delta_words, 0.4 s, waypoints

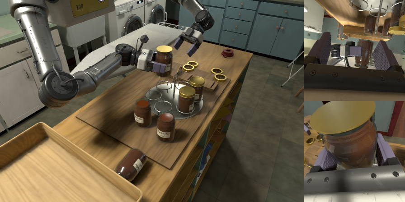R 50 427 789, 98 15 -15, -16 0 -99, 71. L 153 439 957, -59 67 -44, 62 3 -79, 82. Base. Camera 658, 0 62 78, 100 0 0

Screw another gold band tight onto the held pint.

R up 1 tipaway 0 close 12 L right 44 down 85 away 107 tipaway 17 ccw 1 tipright 22 B500500500
